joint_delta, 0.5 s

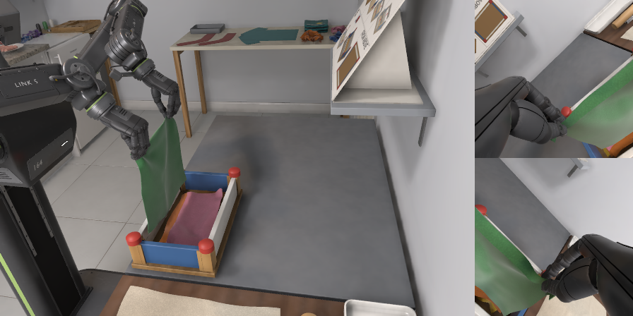R joints 140 40 -115 122 91 -67 74, 457 -101 300, 0 0 -100, 99 11 0, 0, tips 13 33 104, 19 43 106, 2 40 105, -10 38 102, -23 40 92. L joints 142 37 -116 122 91 -69 82, 452 92 302, 0 0 -100, -100 1 0, 0, tips 12 -31 105, 18 -42 105, 2 -42 106, -11 -39 103, -23 -39 92. Torso joints 643. Base. Camera 863 -759 713, -22 82 -52, 97 22 -7

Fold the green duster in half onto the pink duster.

R467500485520450525521500t504528485i497482491m502493496r500500500l501501500 L474497480526451510554500t505467483i497517492m502510495r500500499l500499500 B500500500
